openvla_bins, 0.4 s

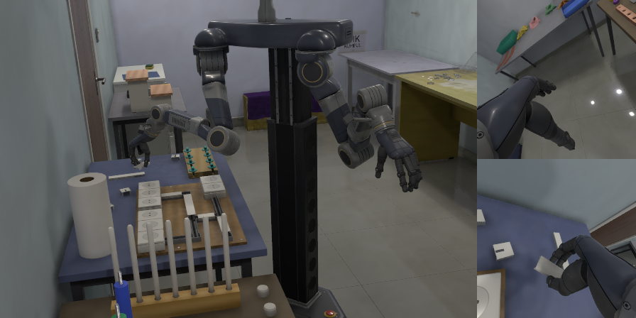R -383 17 2118, 5 94 33, -90 -10 43, 23, tips 15 26 124, 24 63 126, 6 64 125, -10 43 56, -22 42 51. L 418 59 1466, 6 94 32, -42 -27 87, 96, tips 15 12 123, 21 -106 124, 4 -106 125, -13 -107 122, -28 -104 102. Base. Camera 772, -6 -94 -33

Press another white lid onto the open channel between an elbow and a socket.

133 152 58 124 60 103 22 128 128 128 128 128 128 128 128 128 128 128 128 128 128 128 128 128 128 128 128 128 255 128 128 128 128 128 128 128 128 128 128 128 128 128 128 128 128 128 128
